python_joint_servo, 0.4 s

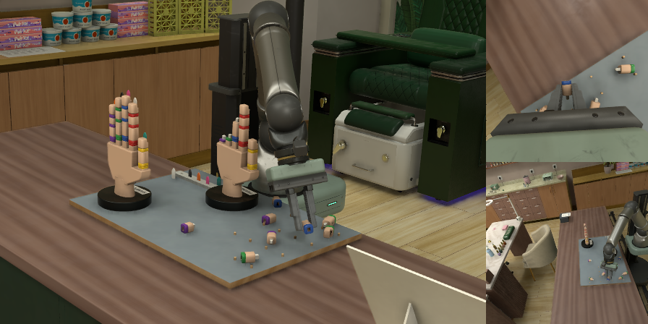R joints 62 28 21 92 5 41 -18, 501 -407 71, 40 -9 -91, -47 -87 -12, 18. Torso joints 318. Base. Camera 1485 -1541 670, -68 66 -30, 69 72 3
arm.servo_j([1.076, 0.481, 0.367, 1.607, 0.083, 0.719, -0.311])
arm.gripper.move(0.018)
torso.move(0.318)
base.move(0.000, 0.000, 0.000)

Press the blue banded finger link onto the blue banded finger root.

arm.servo_j([1.195, 0.438, 0.391, 1.612, 0.278, 0.795, -0.247])
arm.gripper.move(0.000)
